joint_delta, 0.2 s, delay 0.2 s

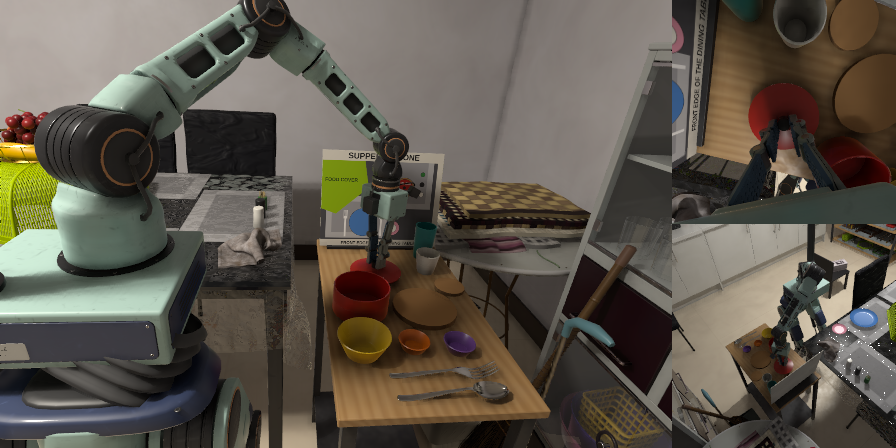R joints 32 57 -37 90 43 48 -29, 323 -460 794, -1 1 -100, -85 -53 0, 20. Torso joints 339. Base. Camera -494 -247 1248, 91 -12 -41, -10 -99 6

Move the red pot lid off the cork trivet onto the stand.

R505509506497503492495518 B500500500
